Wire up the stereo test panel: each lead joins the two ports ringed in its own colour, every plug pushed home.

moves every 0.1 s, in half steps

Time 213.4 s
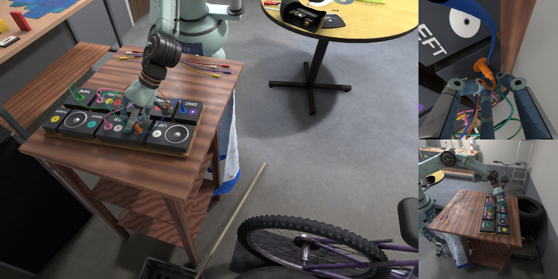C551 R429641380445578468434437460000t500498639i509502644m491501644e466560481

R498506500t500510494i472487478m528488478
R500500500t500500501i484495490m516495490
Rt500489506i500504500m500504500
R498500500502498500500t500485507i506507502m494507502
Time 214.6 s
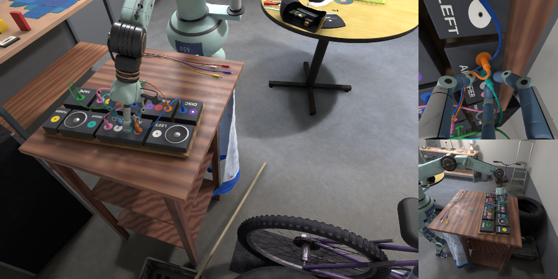C551 R428639380475594477434467433025t500476648i516509647m484510646e457567479

R498496498509490489500t500502500
R500500500t500505498
Rt500505498m500499500
hold
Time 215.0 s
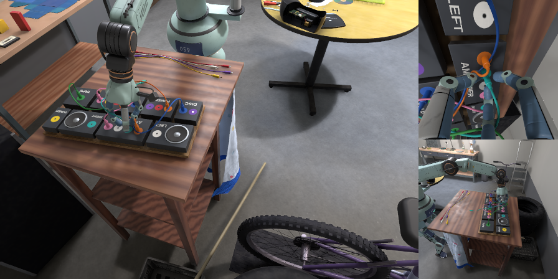C551 R428639380481596480435473429022t500480647i516509647m484509646e455572477

hold
Rt500501500
hold
Rt500505500i496497500m504498500
Rt500505500
R500500502t500505500i495497500m504498500
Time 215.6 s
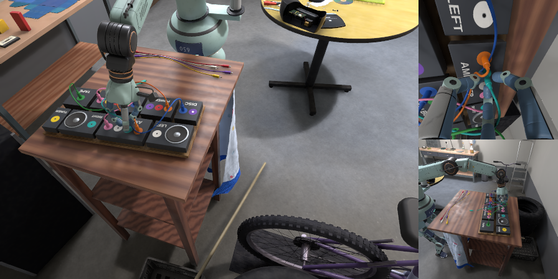C551 R428639379481596480435473429015t500485647i514508647m487507646e455572477

Rt500505500i495497500m504498500
Rt500505500i495497500m504498500
R502498502t500501499i498499499m501500499
R504500502t500509496i489494494m511494495
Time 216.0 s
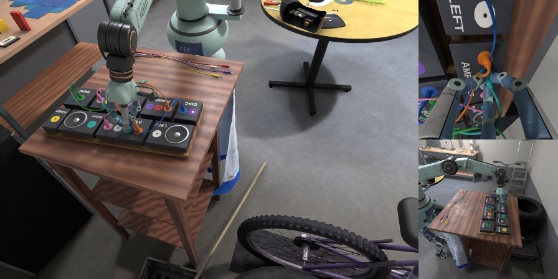C551 R428638380481596480435473429009t500488647i511506648m488507647e455570478

R504504500t500516491i480489487m519489488
R502504500t500520489i476486483m524486484
R500504500
R500504500
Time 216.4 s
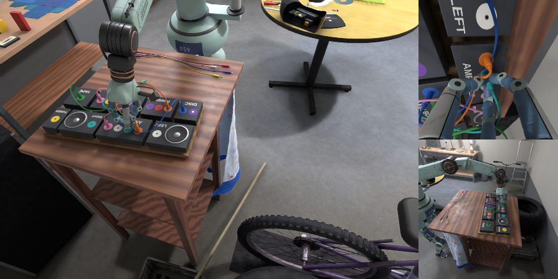C551 R428639380481596480435473429005t500491646i509505647m490506646e455570478

hold
hold
R500508498
R500514498498502498500
R500520500
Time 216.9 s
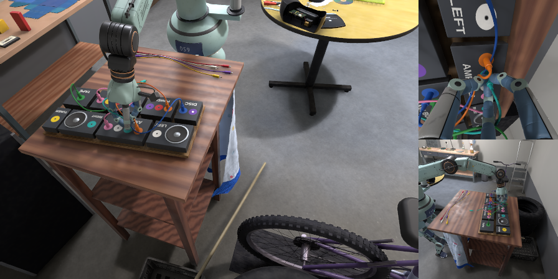C551 R428639380481596479435472430005t500492646i509506647m490506646e455570478

R498522500
hold
R500520498
hold
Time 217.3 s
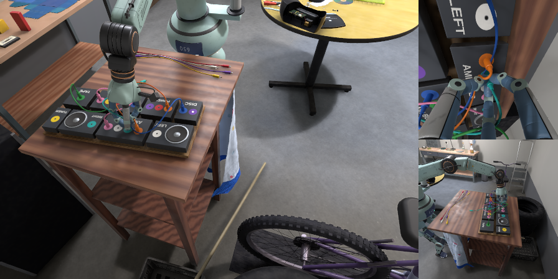C551 R428640380481596479434472430005t500492646i509506647m490507646e455569478

hold
R498522498504500500500
R498524498
hold
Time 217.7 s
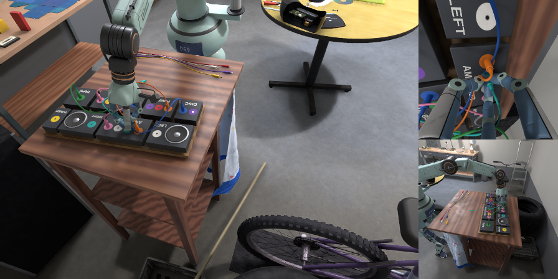C551 R428641380481596480435472430005t500492646i509506646m490507646e455571478

R500518500
hold
hold
R500510500t500516491m523486484
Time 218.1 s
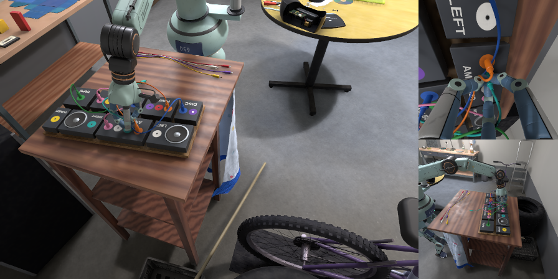C551 R428641380481596480435472430005t500492646i509506647m490507646e455570478

R500502500t500510494i484490489m517490489
R500502500t500499498i496497496m504497496
R500498500t500491501i506503500m495502500
R502474504t500490501i507504500m494503500
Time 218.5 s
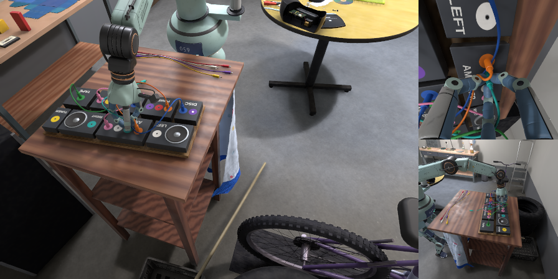C551 R428640380481596480434473429009t500489645i511506646m488507646e455570478

R503446510t500490502i507504501m494503501
R503440512t500495501i503502501m496503501
R501452510t500499500
R500476504t500502500m501500500
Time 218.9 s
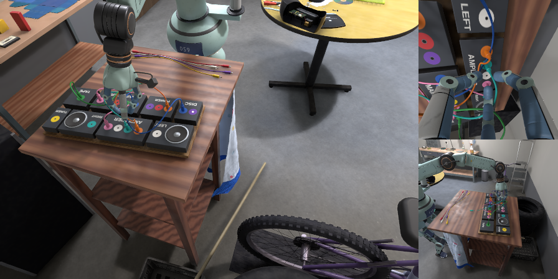C551 R429628382481596480434473430024t500480647i517510647m483510647e455564480

hold
hold
R500500500
R500496502
R500474506
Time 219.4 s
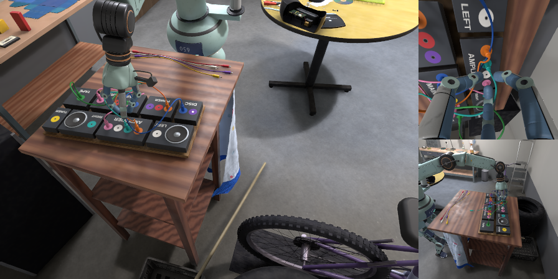C551 R429628383481596480434473430021t500482647i517510647m484509647e455563481

R499446514502498500500
R498424528504496498500
R495418542508496495500
R492426562515494489500
